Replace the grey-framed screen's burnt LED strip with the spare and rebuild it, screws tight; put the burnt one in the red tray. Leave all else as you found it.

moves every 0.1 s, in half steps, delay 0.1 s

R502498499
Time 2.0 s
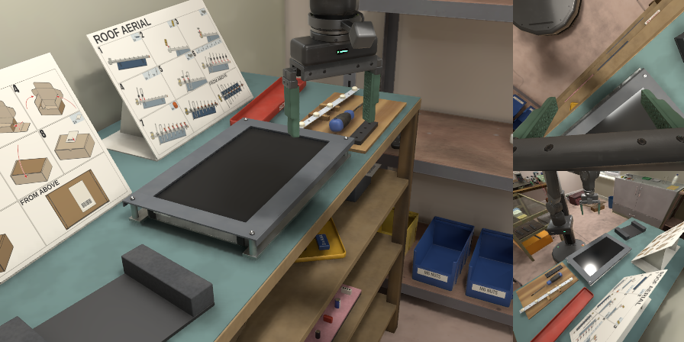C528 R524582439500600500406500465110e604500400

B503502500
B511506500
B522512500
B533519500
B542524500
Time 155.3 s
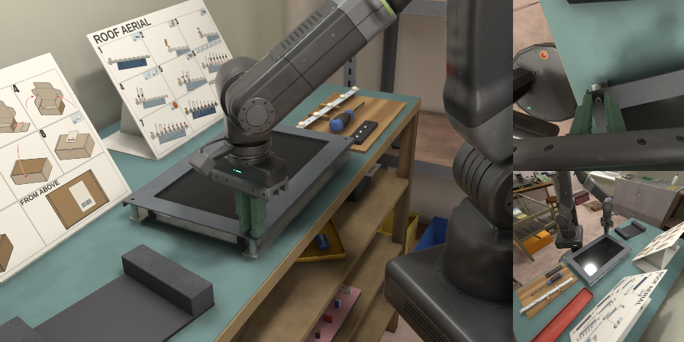C528 R493623435500600501431500572015e557498429

R501500502498566501485
R501498502500536500500
R503498501
hold
hold
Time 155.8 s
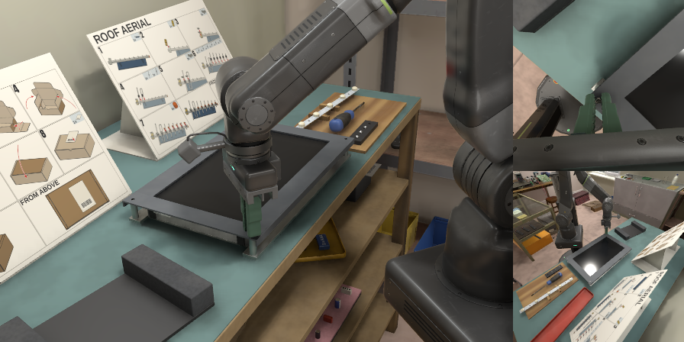C528 R493623435500600500466500594007e557498429

hold
hold
hold
R503500501500452500500
R503500501500404500500
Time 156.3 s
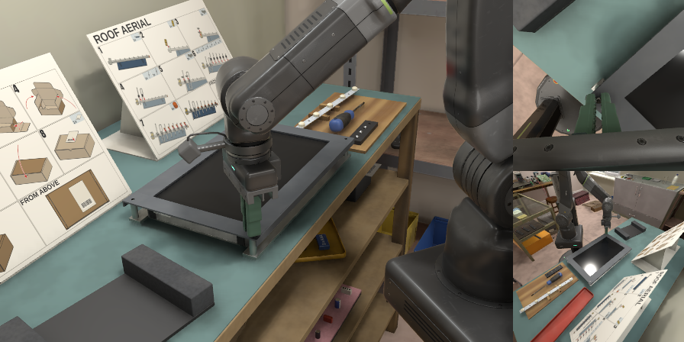C528 R493623435500600500461500592007e557498429

R501500502500386500500
R501500502500384500500
R501500502500384500500
R501500502500384500500
R501500502500384500500
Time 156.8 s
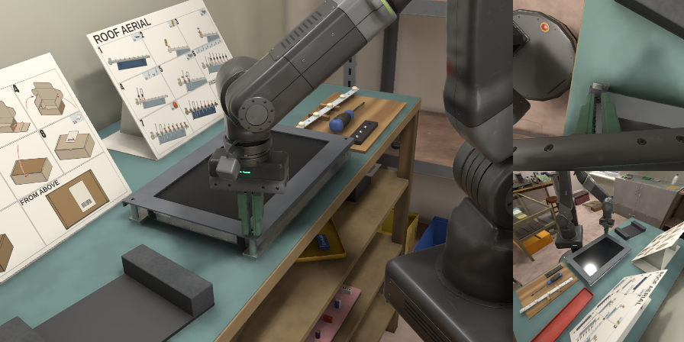C528 R493623435500600500402500521007e557498429

R501500502500384500500
R501500502500384500500
R501500502501384502500
R501500502501384502500
R501500502500384500500
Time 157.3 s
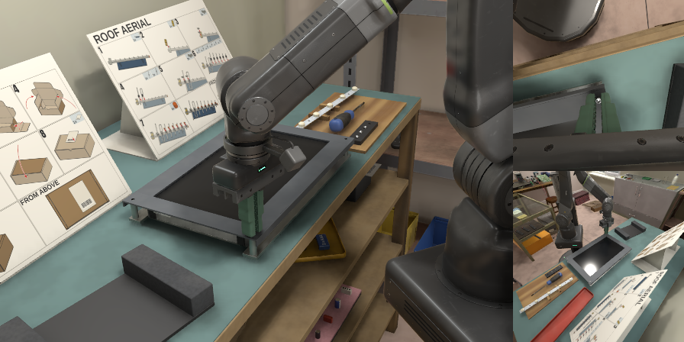C528 R493623435500600500445500417007e557498429

R501500502500384500500
R501500502500384500500
R501500502500382500500
R501500502500382500500
R501500502500384500500
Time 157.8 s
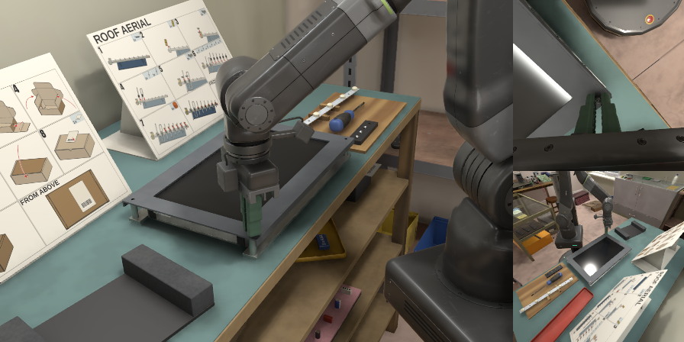C528 R493623435500600500549500413007e557498429

R501500502501384502500
R501500502500384500500
R501500502500384500500
R501500502500384500500
R501500502500384500500
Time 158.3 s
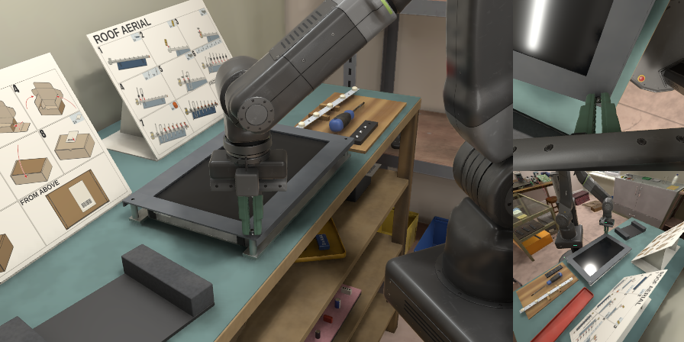C528 R493623435500600500600500503007e557498429

R503500501500384500500
R503500501501384502500
R503500501498384501500
R503500501500388500500
R501500502500408500500
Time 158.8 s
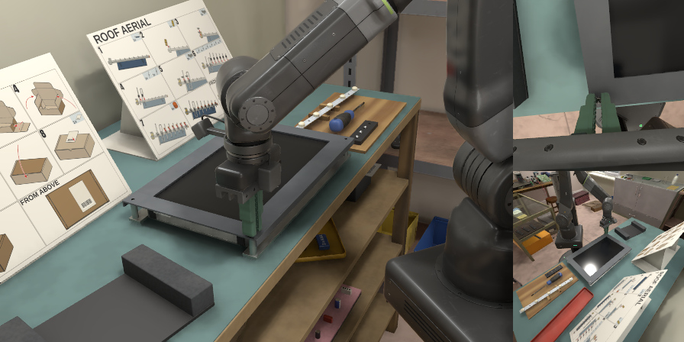C528 R493623435500600500544500590007e557498429

R501498502500434500500
R501496502500464500500
R503494501
hold
hold
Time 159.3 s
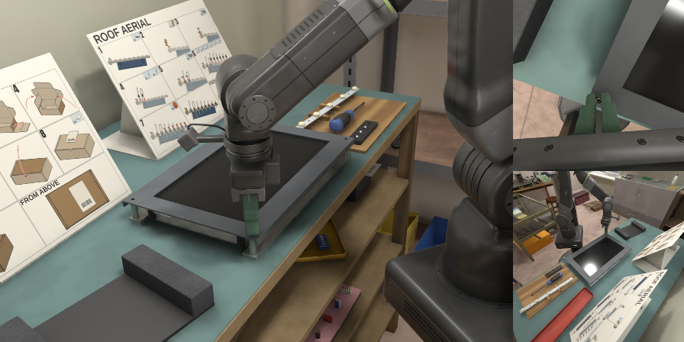C528 R493622435500600500503500600007e558498429

hold
R501484502
R504470507500504500500
R515464524500518500500
R528466544500536500500
R543478572500552500500
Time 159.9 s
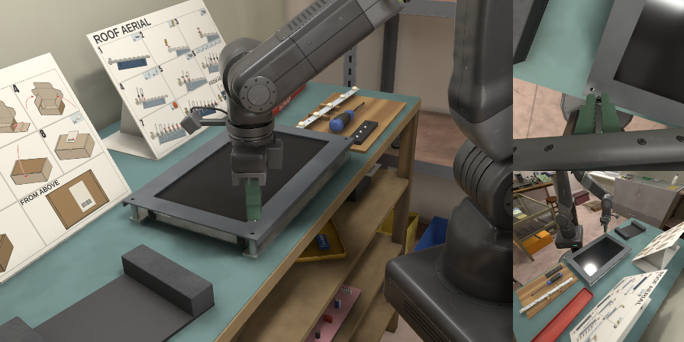C528 R495617439500600500513500599007e563497430

R554492592500562500500
R558498600500568500500
R559500602502568499500
R561500601502568499500
R558500600502568499500
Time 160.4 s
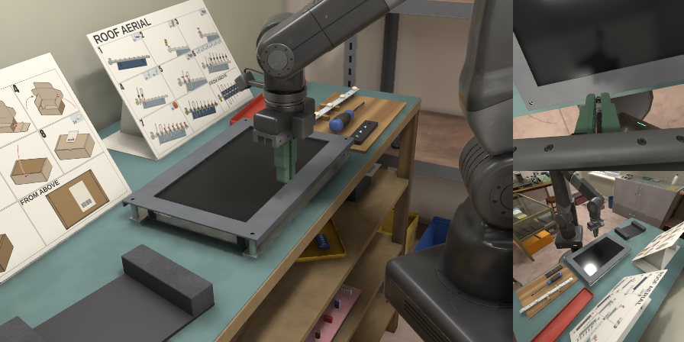C528 R509615463500600499567500575007e573495436

R559500602502568499500
R561500601502568499500
R561500601502568499500
R559500602502568499500
R559500602502568499500
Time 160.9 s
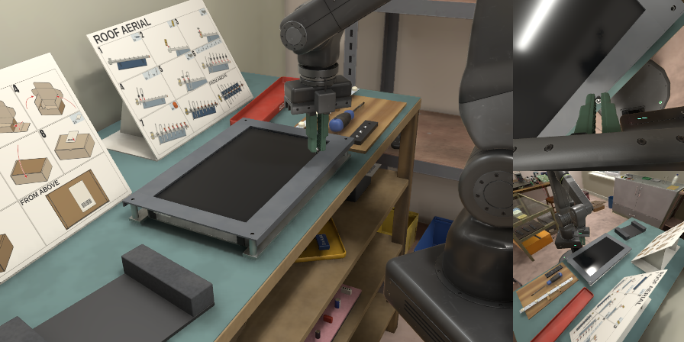C528 R525615491499600499598501520007e575495441

R559500602502568499500
R559500602502568499500
R559500602501568497500
R559500602501568497500
R559500602502568499500
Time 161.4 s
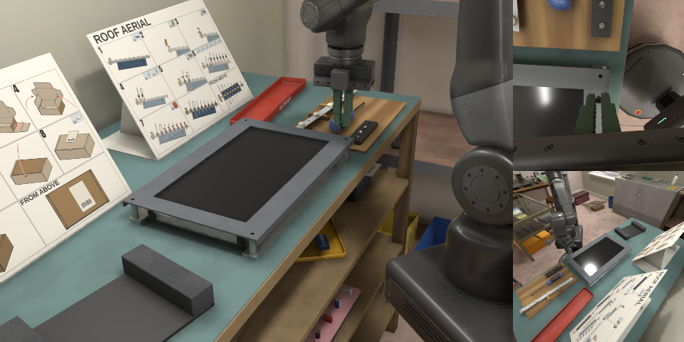C528 R541614518500600499590500457007e572497452

R559500602502566499500
R558502600502566499500
R556510597502568499500
R554518592500566500500
R541534573500556500500
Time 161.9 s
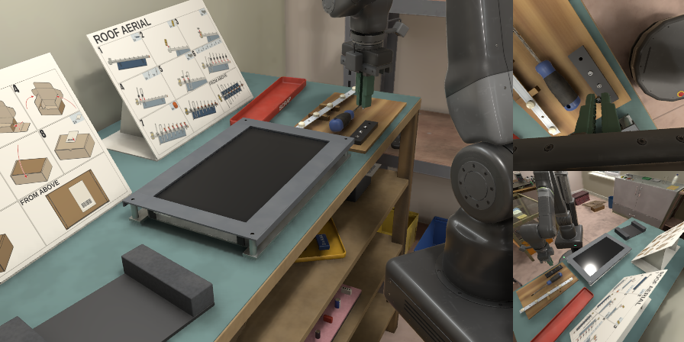C528 R555615542500600500553500415007e571501470

R528544548502542499500
R514538522502524499500
R503524505
R499510498
hold
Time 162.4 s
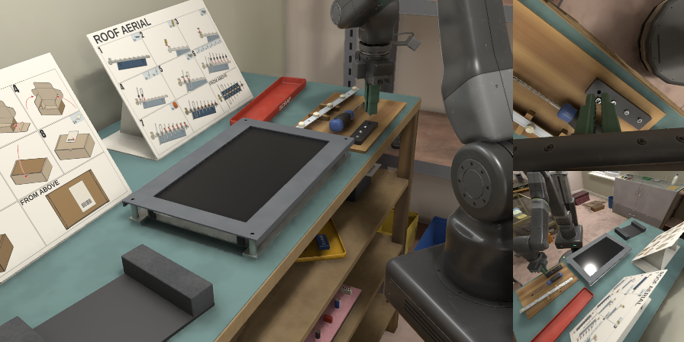C528 R561625554500600500522500403007e570507483

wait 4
R500498496
hold
hold
hold
R499512498
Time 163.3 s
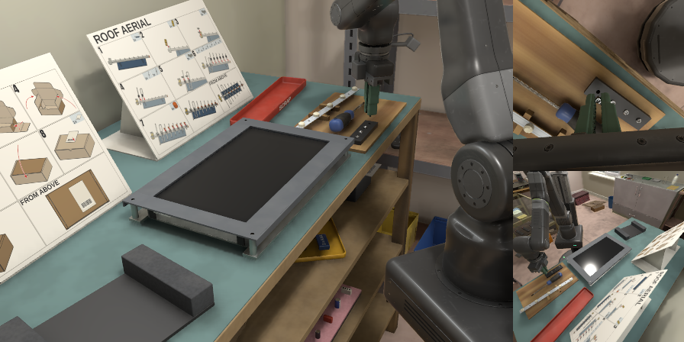C528 R561625554500600500523500403007e570507482

R499522498
R499522498
R500518500
R502514499
R502510499
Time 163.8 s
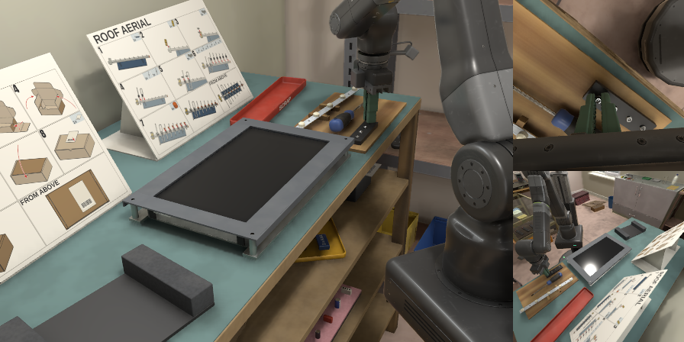C528 R561630554500600500523500403007e569509485

hold
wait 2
R499498498500500500510
R499498498500500500508
hold
hold
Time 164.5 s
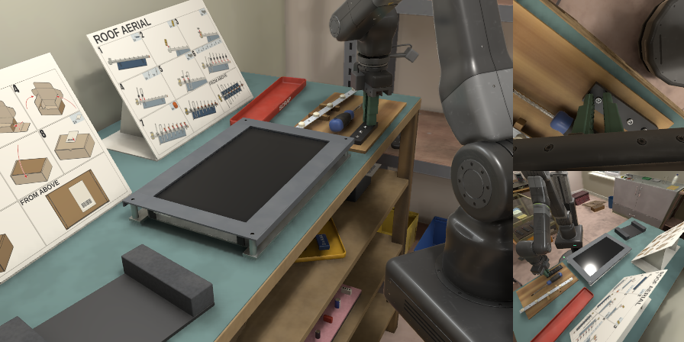C528 R561631554500600500523500403016e569509486

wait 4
R498478496
R493456490500498500500
R474436473498490505500
R452426453497484511540
R436426437496480514540
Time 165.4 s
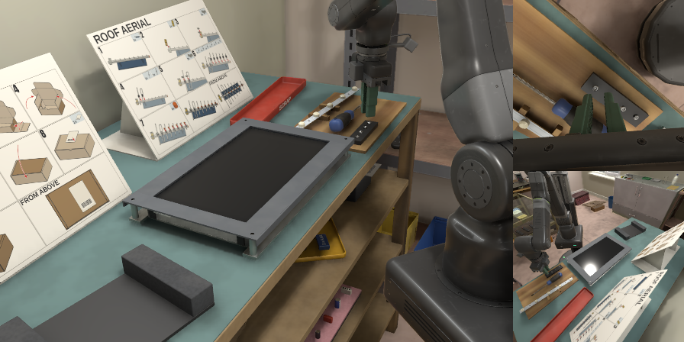C528 R560625552499600500524500403015e570506480

R426436426494478514540
R419456416491478514540
R413476410489478513540
R410488408489478513540
R410490408489478513540
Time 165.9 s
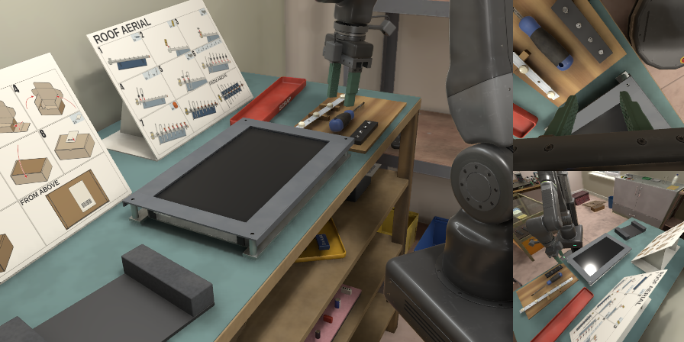C528 R538608531487599492544498410055e571499462

R410490408487478514536
R411490410487480514500
R411490410489480513500
R411488407489478513500
R411488407489478513500
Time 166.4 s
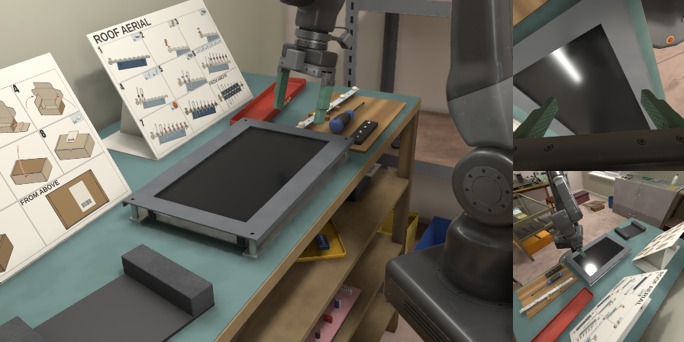C528 R514606506479595479561496421110e568498454

R411490407489478513500
R410490408489478513500
R411488410489480513500
R412488409490480515500
R413490410489480513500
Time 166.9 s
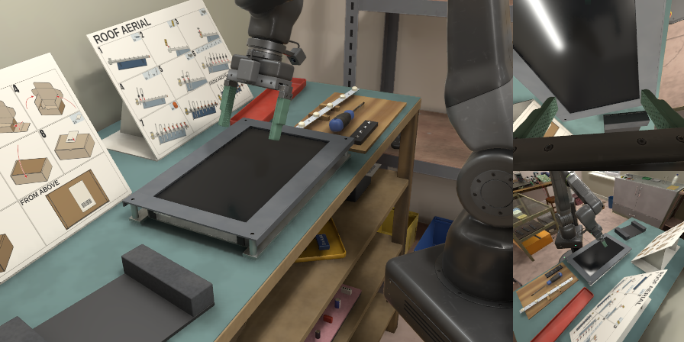C528 R490602481475590465577497436110e562498449

R423490421489482513500
R438492436491484509500
R458494456495490507500
R476496477496494505500
R493498490
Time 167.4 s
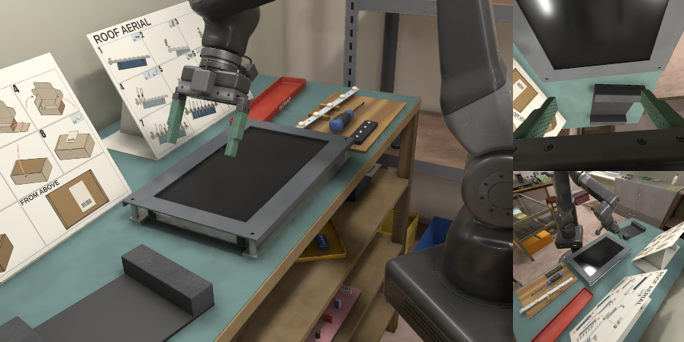C528 R472600463473585455586499448110e554500447

hold
hold
hold
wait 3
R504498503
hold
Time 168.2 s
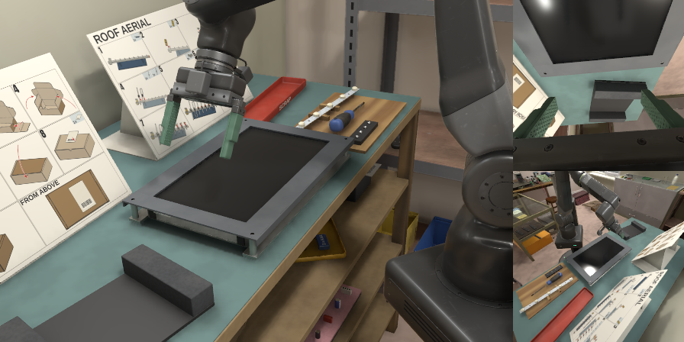C528 R470600461473584453586500450110e554500447

hold
hold
R502484499502504499500
R499472498503514496500
R489494497511544487500
R479526495518574479460
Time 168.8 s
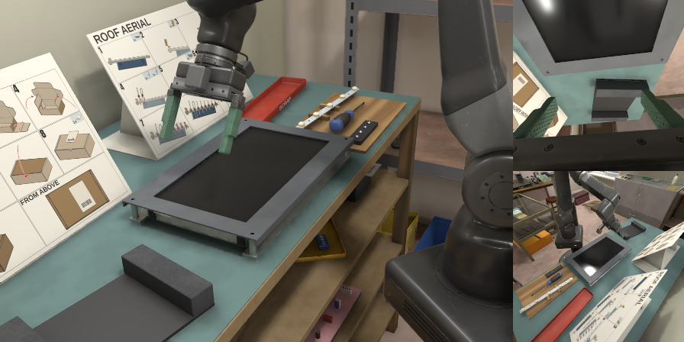C528 R470597461472585455584499446110e556499446

R477540492518586474460
R478540493515586474460
R481540494513584473460
R485540492508586468465
R485540490503590467500
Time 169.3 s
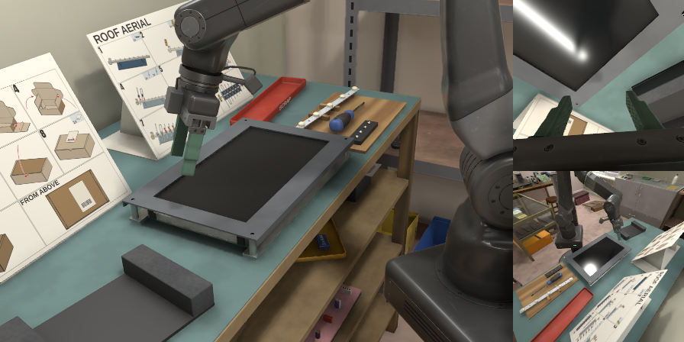C528 R464607460474596491524498403070e553500439

R484538488497586470500
R488532486495576473500
R493520490497554481500
R496510493497530490500
R500504496498512496500
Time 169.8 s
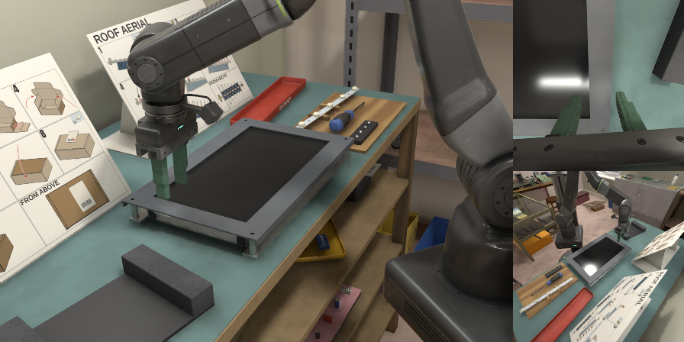C528 R460616457498600501455500411045e537507436

hold
hold
hold
R501510502
R501524502
R503534501
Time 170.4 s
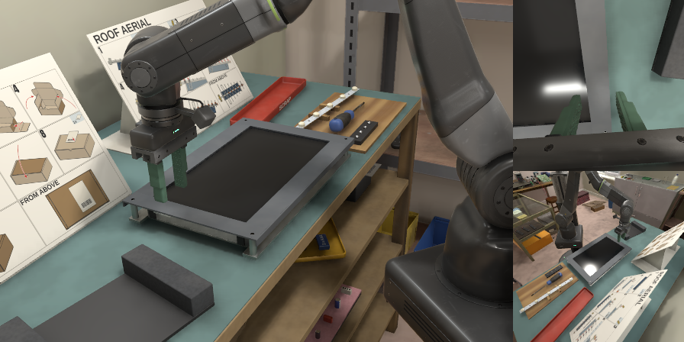C528 R460617456500600500450500413045e535508436

R503534501
R500524500
R502514499500502500500
R503506501
hold
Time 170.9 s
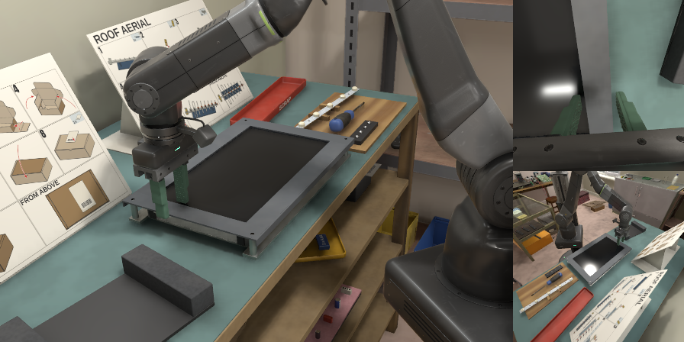C528 R460625456500600500449500414045e531510436

hold
R502498499500500500460
R502498499500500500460
R502498499498500501460
hold
R503498501500500500490
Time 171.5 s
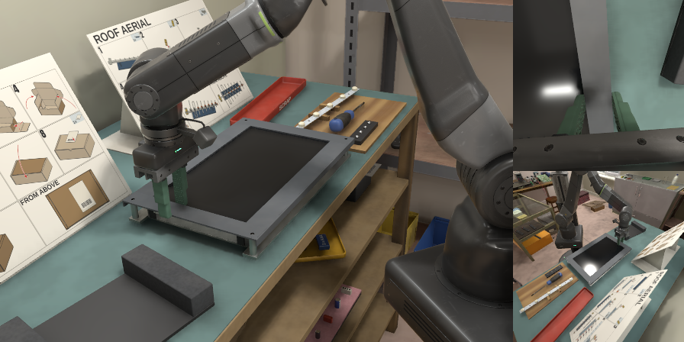C528 R460625456500600500449500414034e531510437

R500498500500500500490
R500498500500500500490
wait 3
R503498501
hold
hold
R495498487
R485496472
R479496461
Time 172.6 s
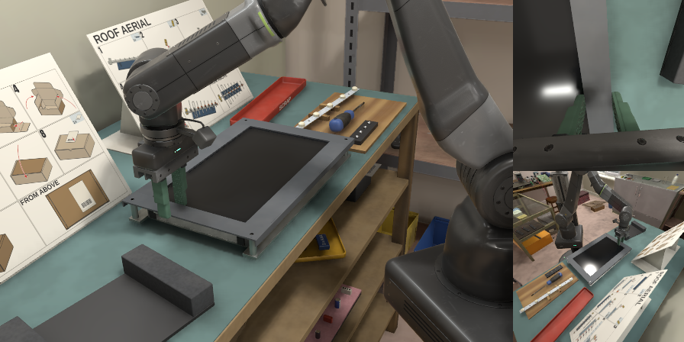C528 R459625455500600500449500414034e530510436

R479498461
R484498470
R490498481501500502510
R497498490500498500509
hold
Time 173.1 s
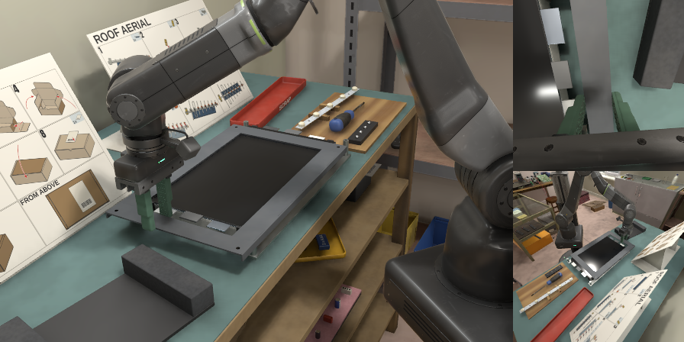C528 R454625447500600500449500414034e528512432

hold
hold
hold
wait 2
R501482502500506500500
R502470504500518500500
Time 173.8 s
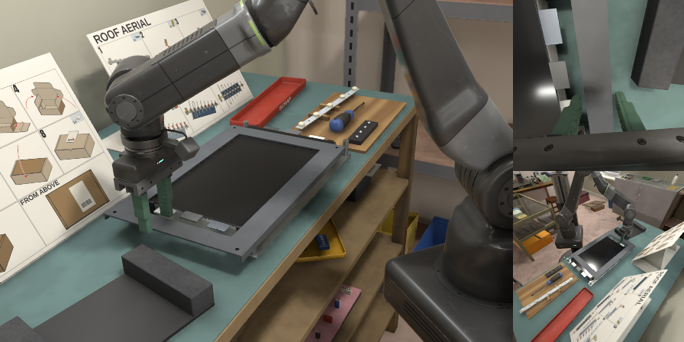C528 R454625446500600500450500414043e528512432

R504474512500550500500
R504488520500584500500
R504494525500600500500
R503494523498604501500
R503494523498606501500
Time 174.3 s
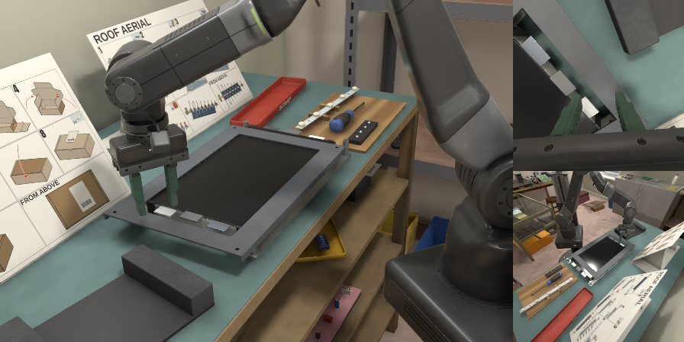C528 R454620451500600500407500462043e530511434

R504494525497604499500
R504494520498592501500
R504496516500574500500
R504496512500550500500
R502498508500528500500
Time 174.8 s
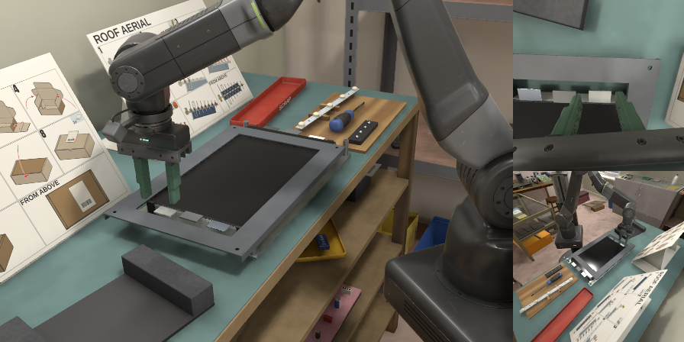C528 R455619456499600499408500539043e531510437

R502498504500512500500
hold
hold
R502512499
R502526499
